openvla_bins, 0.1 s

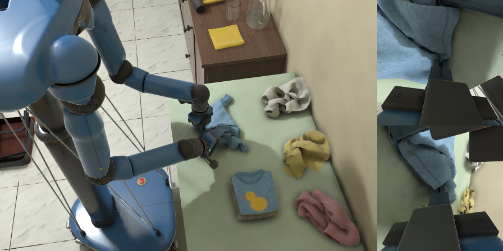R 139 67 1599, 68 -10 72, 41 -77 -49, 3. L 52 13 1661, 5 58 81, -72 58 -37, 6. Base. Camera 2172, -5 -58 -81

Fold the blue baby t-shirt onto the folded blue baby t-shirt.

128 128 128 128 128 128 0 128 128 128 128 128 128 0 128 128 128
